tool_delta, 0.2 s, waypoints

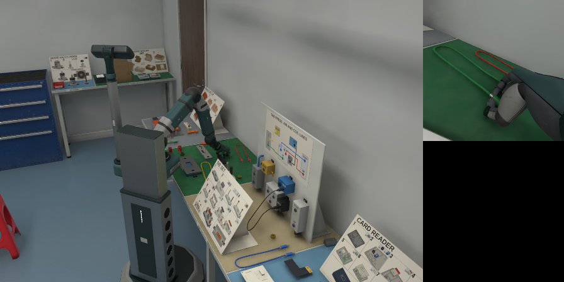R 75 1218 2243, -10 93 34, 96 0 27, 2, tips 19 33 106, 19 57 107, 7 44 65. Base. Camera 2063, 0 44 90, 100 0 0

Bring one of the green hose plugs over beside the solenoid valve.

R498501502503494494498t499503498i501494497m500500498 B500500500
